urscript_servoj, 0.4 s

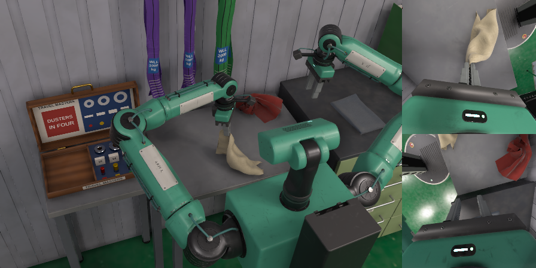R joints 131 62 -94 109 -58 109 -28, 452 -322 279, 0 8 -100, 99 -16 -1, 41. L joints 111 16 -97 96 116 -83 -53, 516 -36 122, -9 -9 -99, -77 64 1, 2. Torso joints 461. Base. Camera -528 554 1282, 65 -30 -70, -40 -92 3
servoj([2.2809, 1.0821, -1.6450, 1.8993, -1.0044, 1.9016, -0.4819]) # right
rq_move(161) # right
servoj([1.9382, 0.2830, -1.6850, 1.6709, 2.0231, -1.4553, -0.9164]) # left
rq_move(249) # left
set_torso([0.461])
set_base([0.000, 0.000, 0.0000])

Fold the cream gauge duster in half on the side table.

servoj([2.2811, 1.0820, -1.6448, 1.8982, -1.0040, 1.9023, -0.4823]) # right
servoj([1.9054, 0.3660, -1.7558, 1.6656, 1.9323, -1.4553, -1.0165]) # left
rq_move(255) # left
